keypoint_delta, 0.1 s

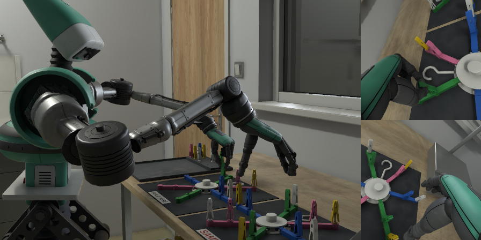R 198 253 994, 0 100 0, 99 0 14, 96, tips 15 -12 123, 21 106 124, 4 106 125, -13 107 122, -28 104 102. L 151 368 1537, 4 100 -1, -83 4 56, 0, tips 15 -38 123, 16 -58 125, 6 -45 63, -10 -43 56, -22 -42 51. Base. Camera 441, 0 13 99, 100 2 0

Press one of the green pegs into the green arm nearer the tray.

R502501501500499501500500501 L500511501493500504501501499t501493498i502508498m500500500r500500500l501500500 B500500500
